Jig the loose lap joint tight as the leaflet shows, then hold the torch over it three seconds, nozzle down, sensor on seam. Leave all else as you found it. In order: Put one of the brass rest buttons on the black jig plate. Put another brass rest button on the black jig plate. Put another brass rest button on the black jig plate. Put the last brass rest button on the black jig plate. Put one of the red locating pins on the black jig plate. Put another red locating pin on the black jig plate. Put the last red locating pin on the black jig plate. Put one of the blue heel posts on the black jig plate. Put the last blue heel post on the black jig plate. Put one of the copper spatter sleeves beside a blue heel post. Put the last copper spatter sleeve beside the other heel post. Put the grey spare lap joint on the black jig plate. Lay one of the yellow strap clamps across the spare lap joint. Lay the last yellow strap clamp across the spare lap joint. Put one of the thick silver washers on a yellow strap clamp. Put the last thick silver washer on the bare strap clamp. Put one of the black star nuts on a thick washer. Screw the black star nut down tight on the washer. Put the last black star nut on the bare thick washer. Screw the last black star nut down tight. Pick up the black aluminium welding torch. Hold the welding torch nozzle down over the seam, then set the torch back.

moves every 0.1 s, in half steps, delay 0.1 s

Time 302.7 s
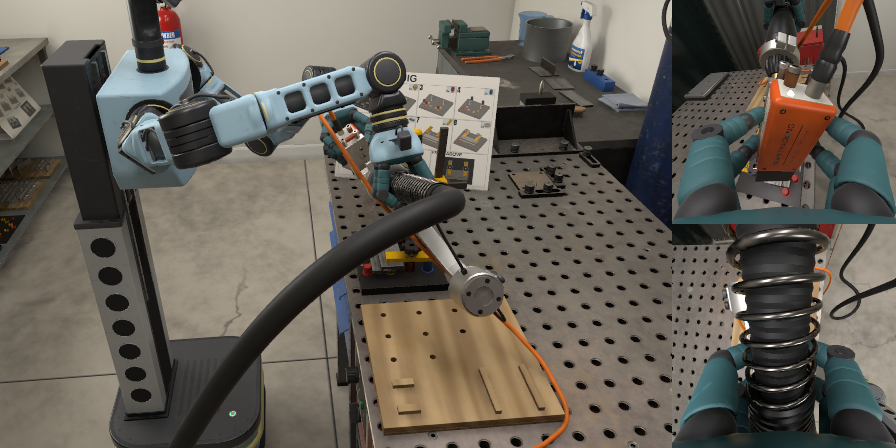C532 R527626458520588457403513480000t518492625i519503625m481504624r481492627e442591461 L507633530532537413405517472044t517536631i519475629m481467631r481528631e446661621

R489466516488498495500e500494504 L506528496472518545500t502466488i499535485m499547479r499461481e504492492
R487466515488496495500e500496502 L506526496472520543500i499535485m499548479r499462482e509488488
R487466517488496495500e500498502 L504526494472520543500i499534485m499548479r499462482e507488480
R489466518490496496500e502502502 L504524494474520543500i499534485m499549479r499463482e511482480
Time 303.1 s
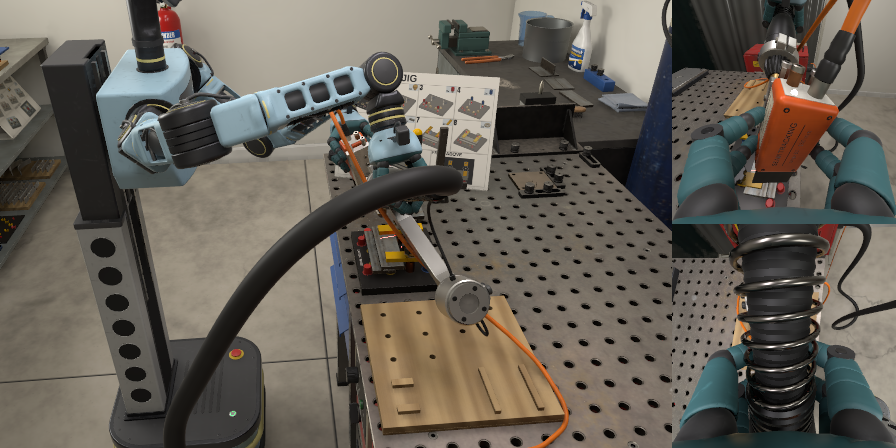C532 R526625457522584450403512478000t518492625i519503625m481504624r481492627e441591461 L510638530519530406402498480045t516537631i519475629m481465630r481527631e445662621

R489466518490496496500e502502502 L502522492476520541500i499534485m499549479r499463482e515476481
R489466518490496496500e502500502 L502522492476520541500i498534485m499550479r498464483e517474477
R489466520492496496500e498498502 L500518492478520539500t503465488i498535485m498550479r498464483
Re500494504 L496510494i498535485m498550479r498464483
